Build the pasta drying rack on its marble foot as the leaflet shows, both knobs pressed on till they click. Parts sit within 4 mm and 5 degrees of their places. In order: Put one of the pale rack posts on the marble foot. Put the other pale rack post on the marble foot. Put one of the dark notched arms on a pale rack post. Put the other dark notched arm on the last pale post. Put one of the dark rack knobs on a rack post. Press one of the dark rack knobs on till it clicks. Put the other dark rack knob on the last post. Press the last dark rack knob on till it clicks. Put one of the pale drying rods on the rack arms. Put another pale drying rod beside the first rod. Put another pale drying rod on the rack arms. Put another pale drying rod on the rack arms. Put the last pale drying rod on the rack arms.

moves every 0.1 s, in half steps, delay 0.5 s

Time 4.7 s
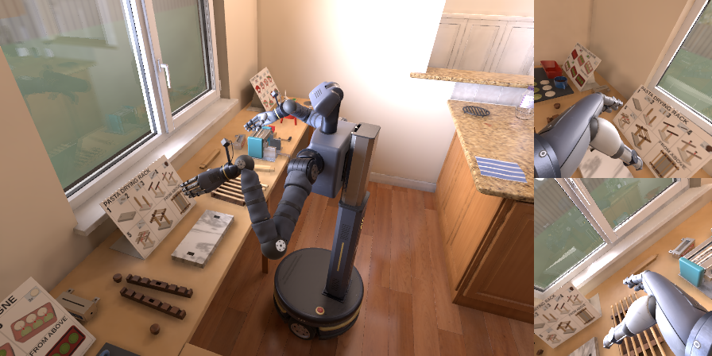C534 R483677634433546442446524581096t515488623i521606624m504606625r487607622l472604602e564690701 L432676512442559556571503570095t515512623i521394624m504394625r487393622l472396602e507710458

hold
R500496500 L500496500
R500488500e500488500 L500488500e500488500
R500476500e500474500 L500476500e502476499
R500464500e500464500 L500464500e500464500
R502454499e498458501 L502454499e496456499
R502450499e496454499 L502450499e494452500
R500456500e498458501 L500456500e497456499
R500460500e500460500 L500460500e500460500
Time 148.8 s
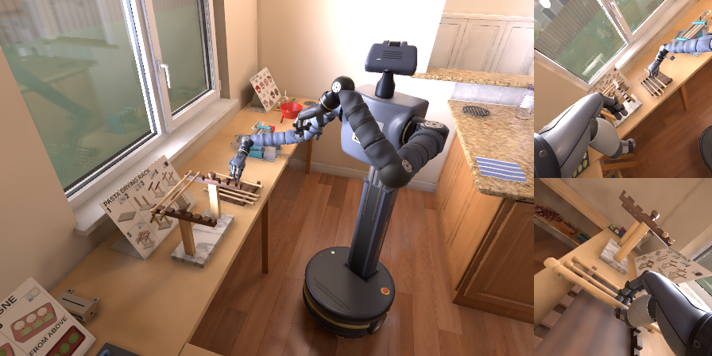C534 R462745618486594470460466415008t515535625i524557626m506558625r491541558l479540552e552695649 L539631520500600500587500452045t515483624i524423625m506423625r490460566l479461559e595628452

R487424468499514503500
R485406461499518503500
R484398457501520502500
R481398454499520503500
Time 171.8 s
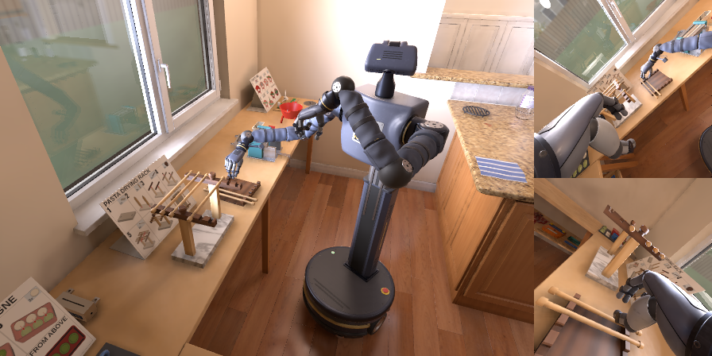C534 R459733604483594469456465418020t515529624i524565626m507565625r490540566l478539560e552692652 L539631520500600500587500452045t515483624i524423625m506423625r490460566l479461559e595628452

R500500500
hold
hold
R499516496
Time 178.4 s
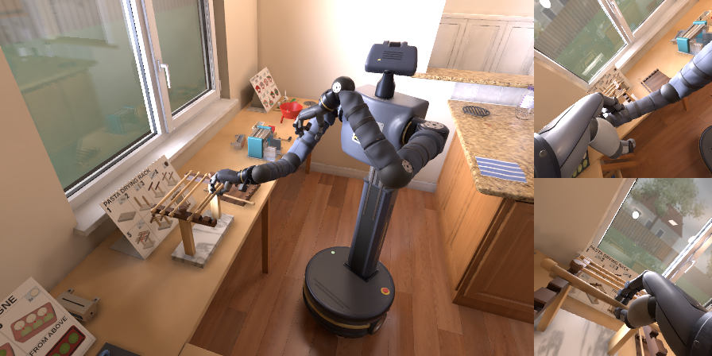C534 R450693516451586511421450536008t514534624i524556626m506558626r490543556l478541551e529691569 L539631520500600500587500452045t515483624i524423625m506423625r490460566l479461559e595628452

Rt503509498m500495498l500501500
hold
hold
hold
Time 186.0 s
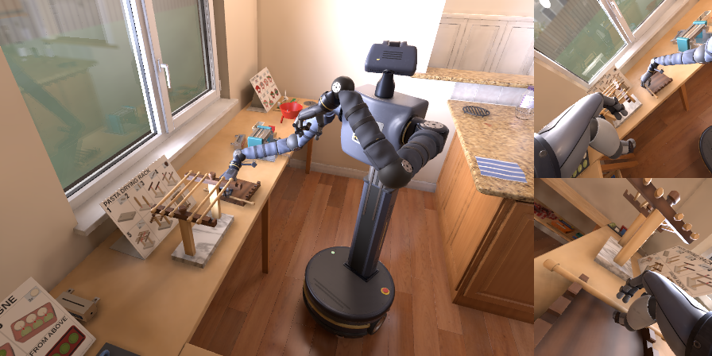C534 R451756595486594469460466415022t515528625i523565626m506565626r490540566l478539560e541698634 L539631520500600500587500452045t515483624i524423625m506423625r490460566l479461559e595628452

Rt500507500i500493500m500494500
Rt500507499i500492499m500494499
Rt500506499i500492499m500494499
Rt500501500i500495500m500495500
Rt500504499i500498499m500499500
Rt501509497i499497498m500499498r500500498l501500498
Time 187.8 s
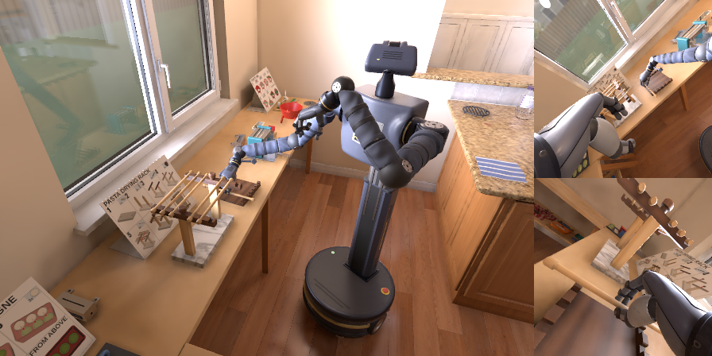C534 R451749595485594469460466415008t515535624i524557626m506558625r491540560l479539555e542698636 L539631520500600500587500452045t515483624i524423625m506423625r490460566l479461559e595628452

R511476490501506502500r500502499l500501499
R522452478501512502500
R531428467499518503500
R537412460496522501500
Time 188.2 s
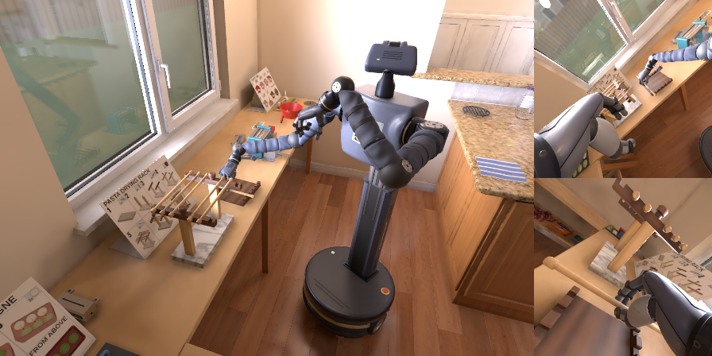C534 R451745595485594469460466415008t515535624i524557626m506558625r490541557l478541552e542697638 L539631520500600500587500452045t515483624i524423625m506423625r490460566l479461559e595628452

R540406455496524501500
R541406453496524501500
R539406451497526503500e532512496
R538406450497526503500e524520477
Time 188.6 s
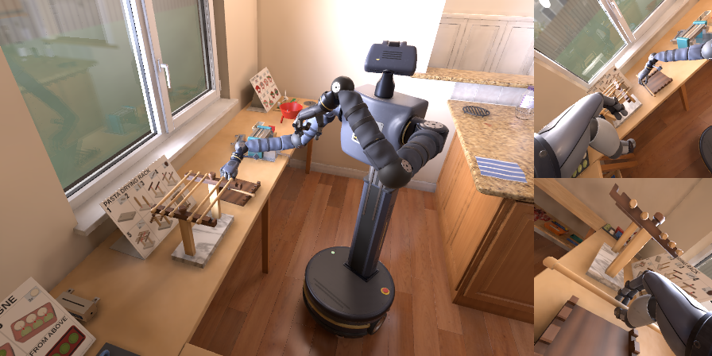C534 R454739592483594470455466417008t515535624i524557626m506558625r490543556l478542551e546698640 L539631520500600500587500452045t515483624i524423625m506423625r490460566l479461559e595628452

R539408447496528501500e513526462
R537408446496528501500e500528448
R534410443497530503500e484530434
R531412439497532503500
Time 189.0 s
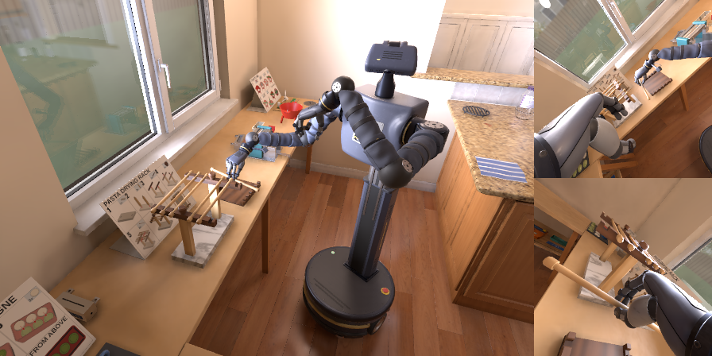C534 R461722584477593472444464426008t515535624i524557626m506558625r490543556l478542551e556699645 L539631520500600500587500452045t515483624i524423625m506423625r490460566l479461559e595628452

R529414434495536504500
R524418431495536504500
R519428429497538503500
R512440427497538503500
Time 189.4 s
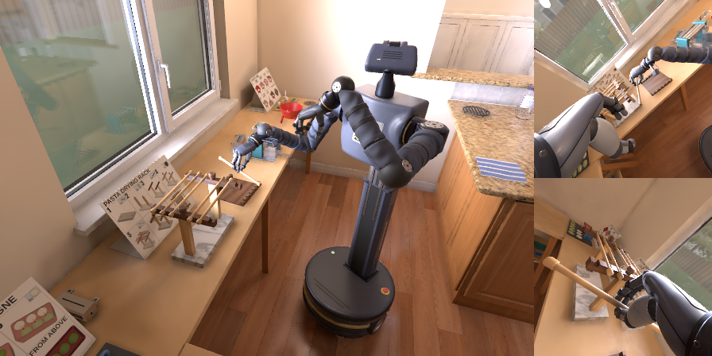C534 R470699572469592476429460442008t515535624i524557626m506558625r490543556l478542551e559704637 L539631520500600500587500452045t515483624i524423625m506423625r490460566l479461559e595628452

R503456425495538504500
R492474425497538503500e468482403
R481494424497538503500e461474433
R471512423497538505500e457470451
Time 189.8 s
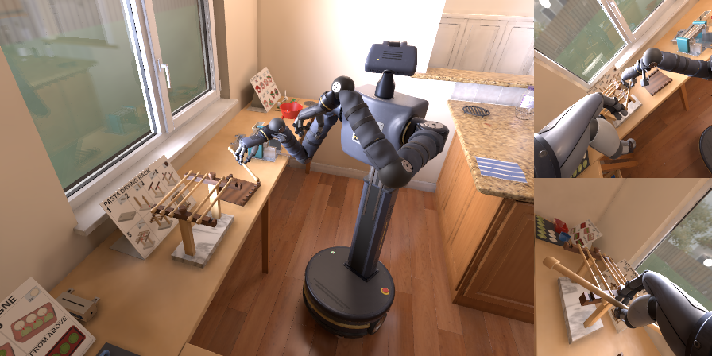C534 R475681558461590482418457463008t515535624i524557626m506558625r490543556l478542551e551708618 L539631520500600500587500452045t515483624i524423625m506423625r490460566l479461559e595628452

R461528425497538505500e473476444
R456536424495538504500e491478427
R455542422495536504500
R459544425496534506500
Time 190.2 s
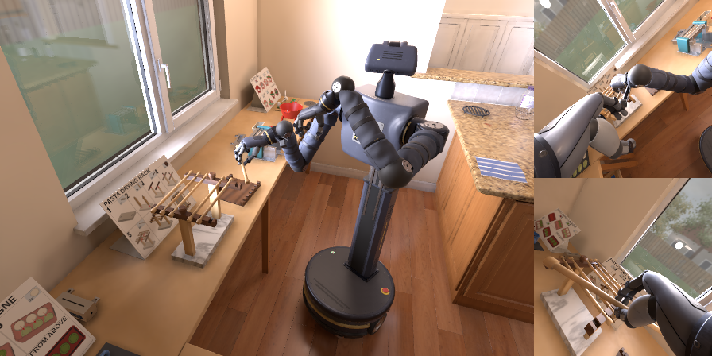C534 R476674544456589490412455486008t515535624i524557626m506558625r490543556l478542551e542706594 L539631520500600500587500452045t515483624i524423625m506423625r490460566l479461559e595628452

R465550438497530503500t501509498i498493498
R472552454497522503500
R483546474498512501500
R495534491
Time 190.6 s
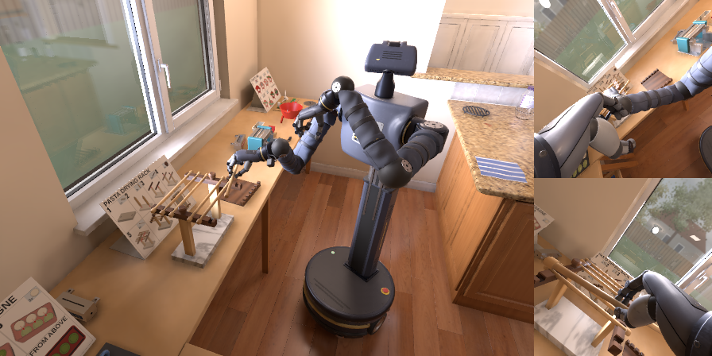C534 R467680526452587502414452515008t515535624i524557626m506558625r490543556l478542551e536701581 L539631520500600500587500452045t515483624i524423625m506423625r490460566l479461559e595628452

R500518500
R501506502500500500500
hold
hold
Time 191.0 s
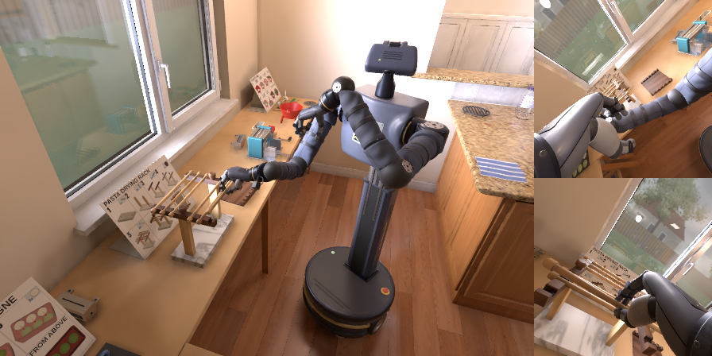C534 R460689514450586510420450532008t515534625i523557626m506557625r490543556l478542551e537695567 L539631520500600500587500452045t515483624i524423625m506423625r490460566l479461559e595628452

Rm500497499
hold
hold
R503510501496500501500
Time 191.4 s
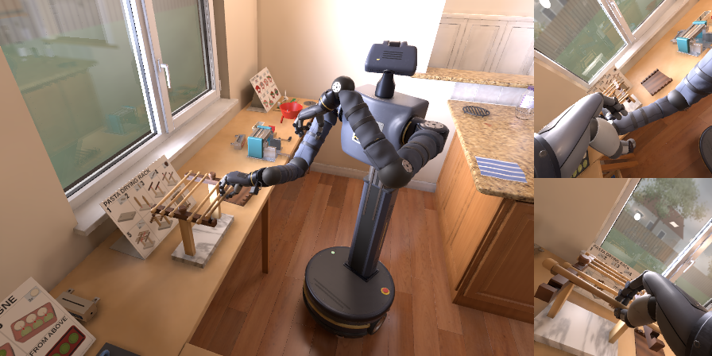C534 R459693513451586511420450534008t514534625i523556626m506557625r490543556l478542551e538695566 L539631520500600500587500452045t515483624i524423625m506423625r490460566l479461559e595628452

R503520501494498502500
R500522500
R499516498
R499512496
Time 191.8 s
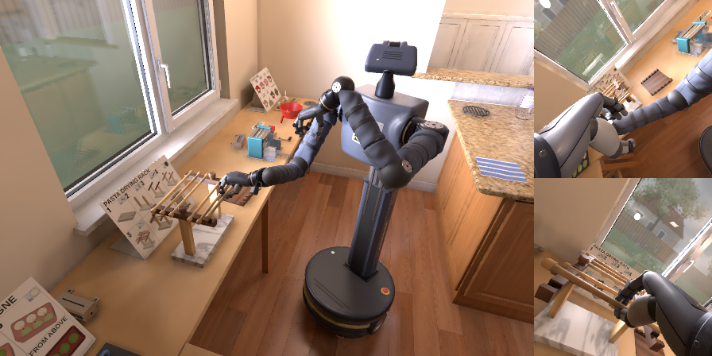C534 R459693513451586511420450534008t514534625i523556626m506558625r490543556l478542551e538695566 L539631520500600500587500452045t515483624i524423625m506423625r490460566l479461559e595629452

R498510492502500499500
R498508494506500498500
R499508496508500498500
R500508500508500498500
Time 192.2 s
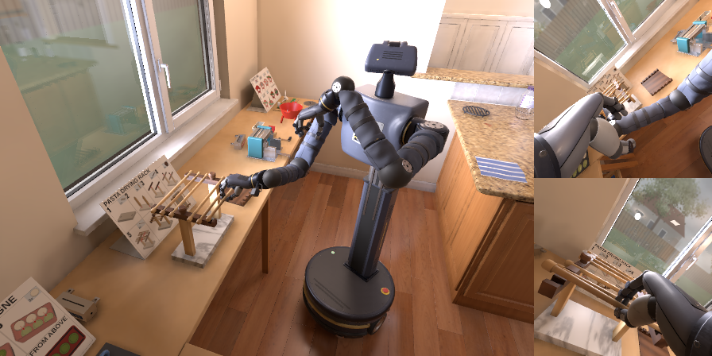C534 R459696513450586508420450534008t514534625i523557626m506558625r490543556l478542551e539697567 L539631520500600500587500452045t515483624i524423625m506423625r490460566l479461559e595629452

R501508502508500498500
R501504502
hold
hold
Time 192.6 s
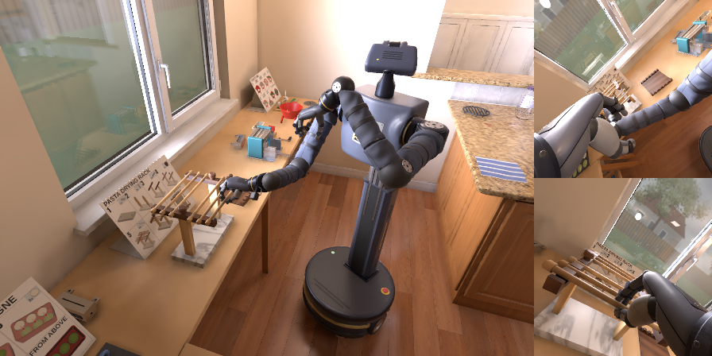C534 R459699512451586511420450533008t514534625i523557626m506557625r490543556l478542551e539697567 L539631520500600500587500452045t515483624i524423625m506423625r490460566l479461559e595629452

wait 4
Rt501505499i500497499m500498499
Rt500499500i500499500m500499500
Rt500499500i500502500m500502500
Rt500498500i499503500m500503500
Rt500497500i500504500m500504500
R502498499t500495500i500507500m500506500r500499502l500499501
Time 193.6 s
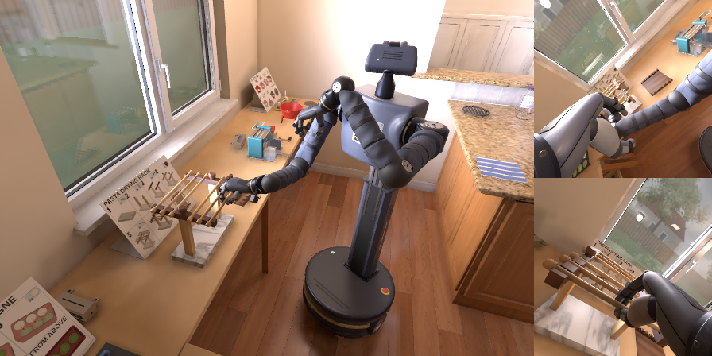C534 R459700512452587514419450531008t514534625i523557626m506557625r490543556l478542551e539696566 L539631520500600500587500452045t515483624i524423625m506423625r490460566l479461559e595629452

R510482499m500504500r500498506l501497503
R518460496t501498499i500503499r500498506l500499504
R524438496t501500499r500499502l500499503e492488488
R527426499r500499503l501499505
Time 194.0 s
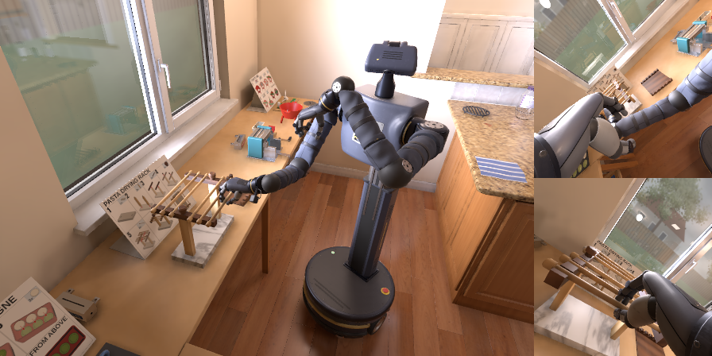C534 R459700512452587514419450531012t514533625i523559626m506559625r490543556l478542551e539696566 L539631520500600500587500452045t515483624i524423625m506423625r490460566l479461559e595629452

R528420508r500499503
R526420515i501500500r500500502l501500504
R520432517r500500502
R517444513l500500501
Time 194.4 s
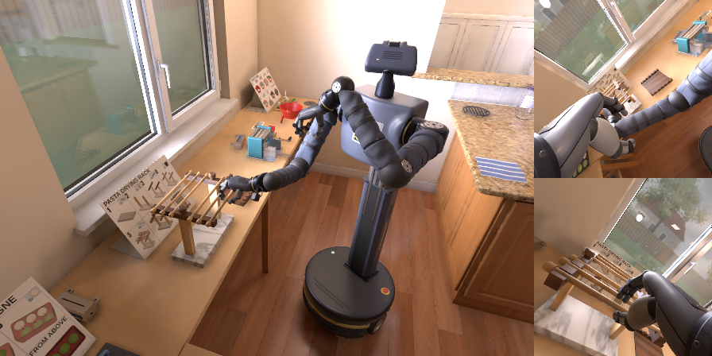C534 R460698512452587514419450531022t514528625i523565626m506564625r490541560l478540553e539696565 L539631520500600500587500452045t515483624i524423625m506423625r490460566l479461559e595629452

R511460509r500500502
R508474506
R503486503
hold
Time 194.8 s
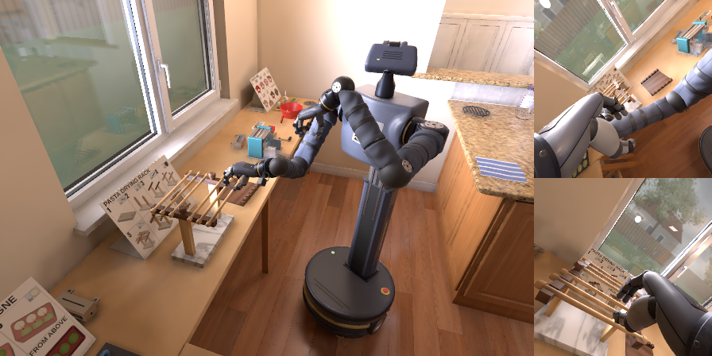C534 R466680513452586514419450531021t515528624i523565625m506564625r490540564l479539559e537693563 L539631520500600500587500452045t515483624i524423625m506423625r490460566l479461559e595628452

hold
hold
hold
hold
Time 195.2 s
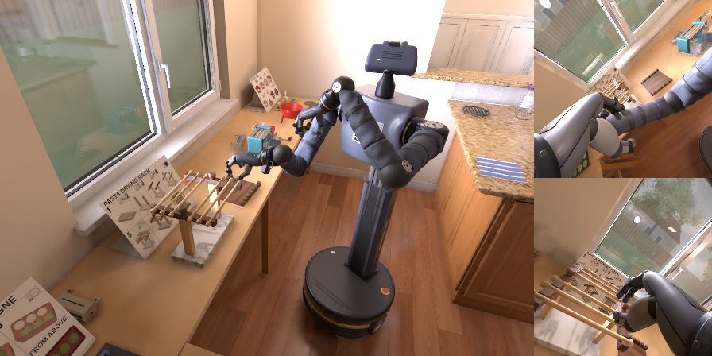C534 R469671515452587514419450531021t515528624i524565625m506564625r490540566l479539560e536691561 L539631520500600500587500452045t515483624i524423625m506423625r490460566l479461559e595629452

hold
hold
hold
hold
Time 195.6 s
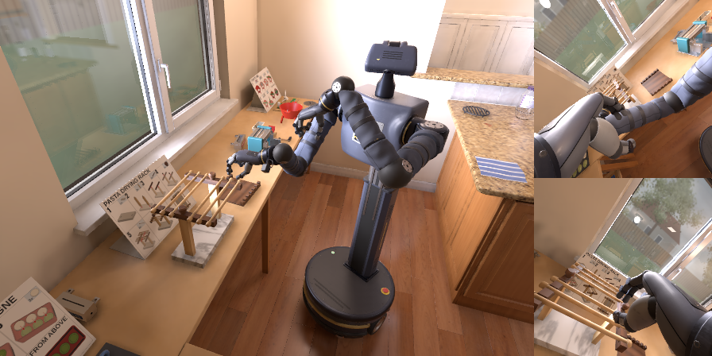C534 R469670516452587514419450531021t515528624i524565625m506564625r490540566l479539560e536691561 L539631520500600500587500452045t515483624i524423625m506423625r490460566l479461559e595628452

hold
hold
hold
hold
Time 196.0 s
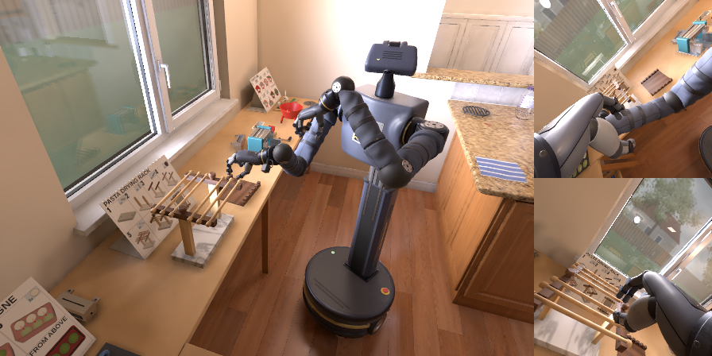C534 R469670516452587514419450531021t515528624i524565625m506564625r490540566l479539560e536691561 L539631520500600500587500452045t515483624i524423625m506423625r490460566l479461559e595628452

done
